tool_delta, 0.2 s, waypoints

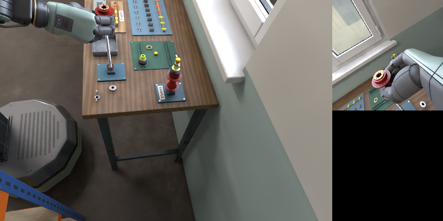R -133 429 572, 41 50 76, 87 5 -50, 19, tips 20 36 148, 31 74 149, 9 74 150, -13 52 68. Base. Camera 1467, 11 85 52, 99 -13 0

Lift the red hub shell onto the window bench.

R467534500500500500486t502518495i499493498m499490496r500500500 B500500500
